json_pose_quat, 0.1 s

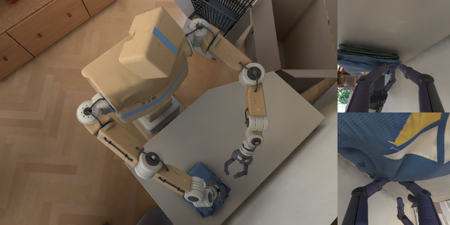R 607 -41 789, 21 49 -85, -92 39 0, 24, tips 0 -23 146, 0 18 146. L 597 32 814, 31 -64 -71, 90 44 0, 21, tips 0 19 146, 0 -19 147. Base. Camera 419 -195 1941, -22 17 -96, 65 76 -2
{"right": {"position": [0.607, -0.041, 0.789], "rotation": [0.231, -0.531, 0.800, 0.155], "gripper": 0.024, "thumb": [0.000, -0.023, 0.146], "index": [0.000, 0.018, 0.146]}, "left": {"position": [0.597, 0.032, 0.814], "rotation": [0.324, 0.489, 0.784, -0.203], "gripper": 0.021, "thumb": [0.000, 0.019, 0.146], "index": [0.000, -0.019, 0.147]}, "base": [0.000, 0.000, 0.000]}

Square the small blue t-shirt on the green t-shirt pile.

{"right": {"position": [0.611, -0.039, 0.788], "rotation": [0.236, -0.524, 0.804, 0.154], "gripper": 0.023}, "left": {"thumb": [0.000, 0.019, 0.145], "index": [0.000, -0.018, 0.147]}}
